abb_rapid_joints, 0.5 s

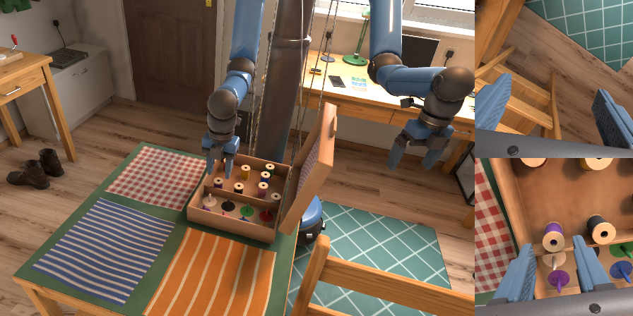R joints 17 11 93 0 -104 6, 485 -340 868, 0 0 -100, 39 92 0, 44. L joints -8 36 78 0 -113 8, 621 141 996, 0 0 -100, 0 100 0, 94. Torso joints 730. Base. Camera 1171 -422 1465, -77 15 -62, 13 99 8
T_ROB_R: MoveAbsJ [17.0,11.1,92.6,0.1,-103.6,6.2], vmax, fine, tool0;
T_ROB_R: g_MoveTo 43.7;
T_ROB_L: MoveAbsJ [-7.9,35.5,77.9,0.0,-113.4,7.9], vmax, fine, tool0;
T_ROB_L: g_MoveTo 94.0;
Set_torso [730.5];
Set_base [0.0,0.0,0.0];

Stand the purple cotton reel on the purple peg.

T_ROB_R: MoveAbsJ [17.0,10.8,87.2,0.1,-98.0,6.3], vmax, fine, tool0;
